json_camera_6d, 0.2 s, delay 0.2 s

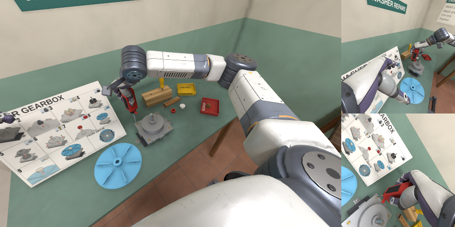R -182 -58 548, 8 57 82, -84 -40 36, 36, tips 21 22 124, 20 73 126, 4 72 126, -13 70 121, -28 68 109. L -447 56 316, 74 43 52, -3 79 -61, 96, tips 15 12 123, 21 -104 125, 4 -106 125, -13 -107 122, -28 -104 102. Base. Head -28 48. Camera 600, 0 -67 -74
{"right": {"position": [-0.182, -0.058, 0.548], "rotation": [-0.530, 0.717, -0.453, -0.845, -0.396, 0.360], "gripper": 0.036, "thumb": [0.021, 0.022, 0.124], "index": [0.020, 0.073, 0.126], "middle": [0.004, 0.072, 0.126], "ring": [-0.013, 0.070, 0.121], "little": [-0.028, 0.068, 0.109]}, "left": {"position": [-0.447, 0.056, 0.316], "rotation": [0.675, -0.439, -0.592, -0.025, 0.789, -0.614], "gripper": 0.096, "thumb": [0.015, 0.012, 0.123], "index": [0.021, -0.104, 0.125], "middle": [0.004, -0.106, 0.125], "ring": [-0.013, -0.107, 0.122], "little": [-0.028, -0.104, 0.102]}, "base": [0.000, 0.000, 0.000], "head": [-0.489, 0.840]}

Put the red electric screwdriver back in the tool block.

{"right": {"position": [-0.183, -0.059, 0.547], "rotation": [-0.531, 0.716, -0.453, -0.844, -0.398, 0.361], "gripper": 0.021, "thumb": [0.017, 0.044, 0.118], "index": [0.020, 0.057, 0.122], "middle": [0.005, 0.066, 0.124], "ring": [-0.012, 0.068, 0.121], "little": [-0.027, 0.069, 0.109]}, "left": {"position": [-0.447, 0.056, 0.315], "rotation": [0.676, -0.438, -0.592, -0.025, 0.790, -0.613], "gripper": 0.096, "thumb": [0.015, 0.012, 0.123], "index": [0.021, -0.106, 0.124], "middle": [0.004, -0.106, 0.125], "ring": [-0.013, -0.107, 0.122], "little": [-0.028, -0.104, 0.102]}, "base": [0.000, 0.000, 0.000], "head": [-0.487, 0.840]}
